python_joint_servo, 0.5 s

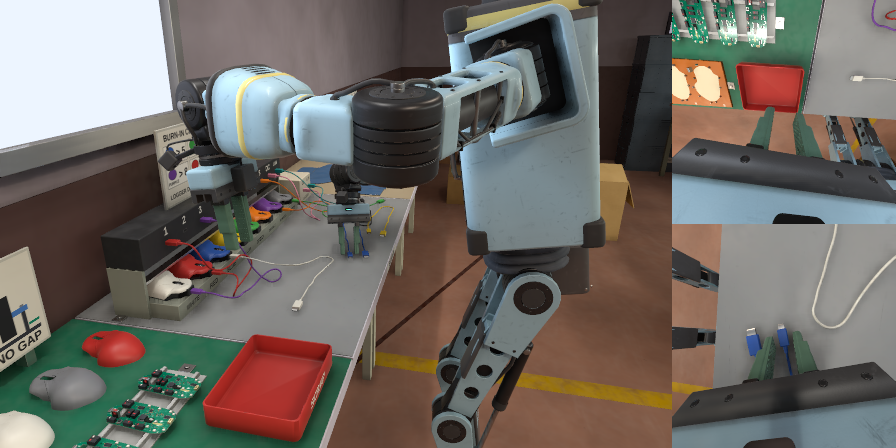R joints 48 33 -70 100 66 -70 -51, 346 -70 15, -13 40 -91, 96 30 0, 25. L joints 81 70 -69 99 87 -102 18, 406 443 247, -14 2 -99, -17 -99 0, 28. Torso joints 508. Base. Camera 83 1078 526, 24 -91 -35, -97 -25 -1
right.servo_j([0.839, 0.571, -1.216, 1.742, 1.151, -1.217, -0.883])
right.gripper.move(0.025)
left.servo_j([1.407, 1.216, -1.199, 1.724, 1.515, -1.781, 0.321])
left.gripper.move(0.028)
torso.move(0.508)
base.move(0.000, 0.000, 0.000)

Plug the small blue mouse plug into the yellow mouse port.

right.servo_j([0.839, 0.567, -1.219, 1.736, 1.143, -1.216, -0.883])
right.gripper.move(0.000)
left.servo_j([1.408, 1.215, -1.199, 1.723, 1.515, -1.782, 0.320])
